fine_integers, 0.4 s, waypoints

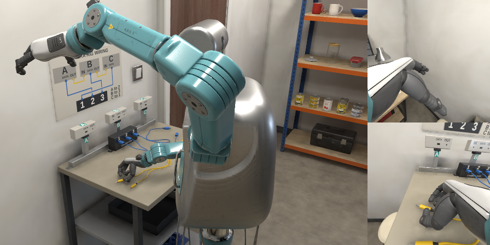R 424 -272 12, 47 37 -80, 66 -75 4, 11, tips 17 29 106, 18 66 107, 6 44 75. L 450 221 649, 41 -65 -64, -85 -52 -1, 96, tips 15 12 123, 21 -106 124, 4 -106 125. Base. Camera 56 1023 860, 7 -92 -39, -100 -8 2
42361,-27222,1161,-26303,-10038,-8898,1104,1701,2869,10607,1764,6569,10729,602,4376,7471,45035,22085,64919,22020,-12430,10393,9600,1513,1194,12311,2122,-10563,12425,408,-10616,12530,0,0,0

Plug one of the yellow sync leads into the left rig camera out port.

42703,-26996,-464,-26300,-10037,-8920,1113,1703,2924,10550,1758,6578,10727,595,4378,7484,45002,22058,64933,22013,-12433,10396,9600,1512,1192,12311,2123,-10561,12426,408,-10614,12531,-7,3,-1
